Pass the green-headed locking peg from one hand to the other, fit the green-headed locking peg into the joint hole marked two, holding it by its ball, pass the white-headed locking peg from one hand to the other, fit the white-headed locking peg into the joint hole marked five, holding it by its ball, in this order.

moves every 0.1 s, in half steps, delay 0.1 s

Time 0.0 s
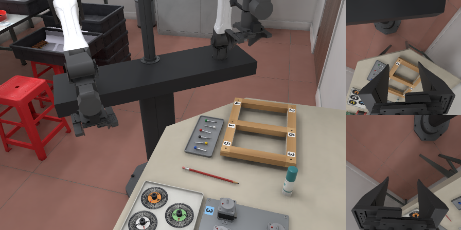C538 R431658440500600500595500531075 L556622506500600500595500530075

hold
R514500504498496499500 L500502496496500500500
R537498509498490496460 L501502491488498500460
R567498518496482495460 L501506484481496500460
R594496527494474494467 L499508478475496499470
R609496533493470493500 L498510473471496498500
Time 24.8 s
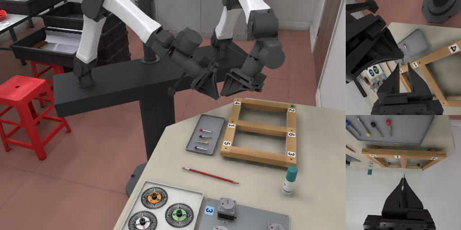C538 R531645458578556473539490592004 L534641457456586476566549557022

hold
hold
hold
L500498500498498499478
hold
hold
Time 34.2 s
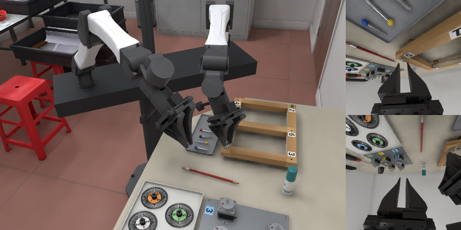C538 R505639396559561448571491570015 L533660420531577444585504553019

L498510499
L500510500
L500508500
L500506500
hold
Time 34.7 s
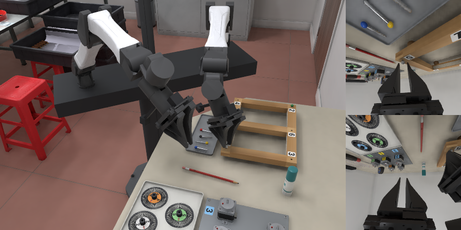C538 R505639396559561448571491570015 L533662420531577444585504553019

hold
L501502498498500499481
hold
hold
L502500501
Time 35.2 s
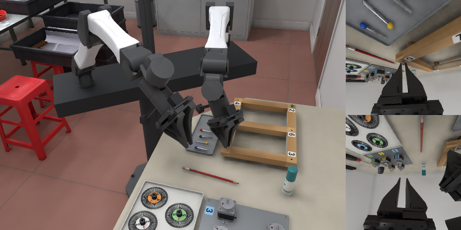C538 R505639396559561448571491570015 L533662420531577444585504552008

L501500503
L500506507503500499500
L502512513507500500500
L498516518510500499500
L501520522512502500500
L502524527514502500500
L496530533519504500500
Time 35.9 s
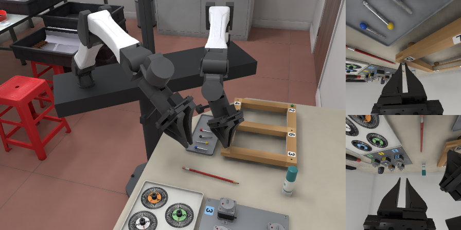C538 R505639396559561448571491570015 L533663420531577444585504553008

L500534538521502501500
L500538542523504500500
L497542547526504500500
L499546551528504501500
L501546552
hold
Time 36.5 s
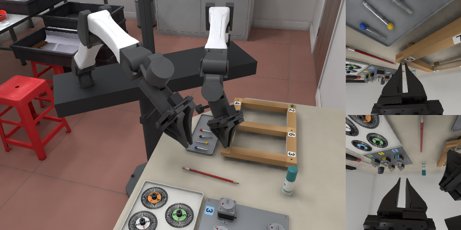C538 R505639396559561448571491570015 L533664421531578445585503552008

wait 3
L500532538521502501500
L500522526513502501500
L498516518510502499500
L497510512507502500511
L500510512
hold
hold
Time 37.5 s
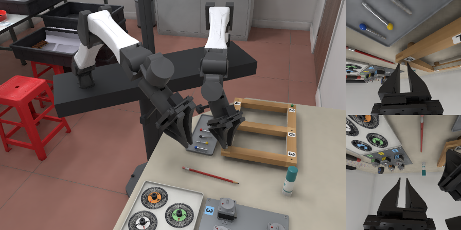C538 R505639396559561448571491570015 L533663421531577445585503552019

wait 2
R489500507 L495496511503500502500
R476496516 L496480514
R461490525 L500460523
R452484529 L503442530
R445482532 L510434544499502502500
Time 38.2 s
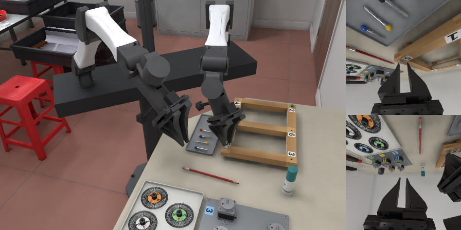C538 R501638398559562448571491570015 L533660423531578446585502553019

R447482533 L520434559
R452484529 L529432575
R462486523 L535432580503500499500
R477492514 L534444570
L528460557
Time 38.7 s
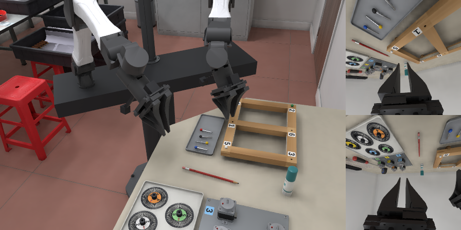C538 R489635405559562448571491570015 L538644437531578446585503552019

L517478534
L507490516
hold
hold
hold
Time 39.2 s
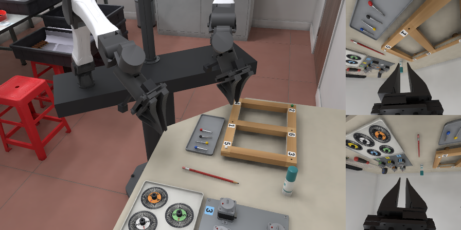C538 R488635406559562448571491570015 L542639444531578446585502552019

hold
hold
hold
hold
hold
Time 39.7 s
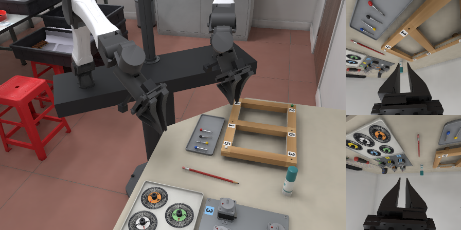C538 R488635406559562448571491570015 L542639444531578446585502552019

hold
hold
hold
hold
hold
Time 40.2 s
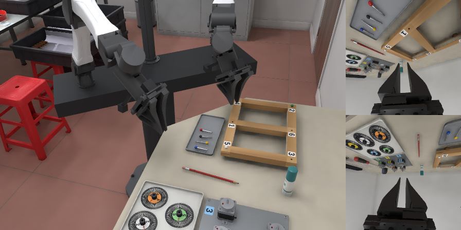C538 R488635406559562448571491570015 L542639444531578446585502552019

done
